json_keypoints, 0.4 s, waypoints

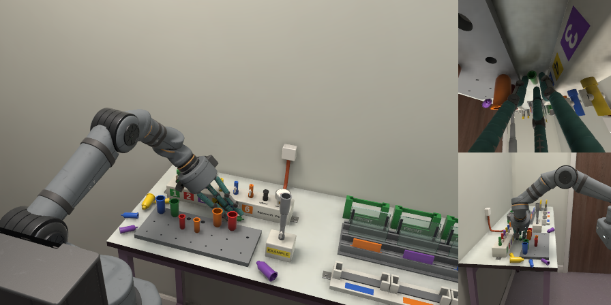R 578 -101 843, 11 -63 -77, 79 52 -32, 28. Base. Camera -390 -394 1641, 82 27 -50, 32 -95 2
{"arm": {"points": [564.9, -25.0, 934.5, 558.9, -113.5, 850.2, 596.9, -88.4, 834.8]}, "base": [0.0, 0.0, 0.000]}

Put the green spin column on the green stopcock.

{"arm": {"points": [564.8, -25.0, 933.5, 567.0, -108.1, 845.9, 588.7, -93.7, 837.1]}}
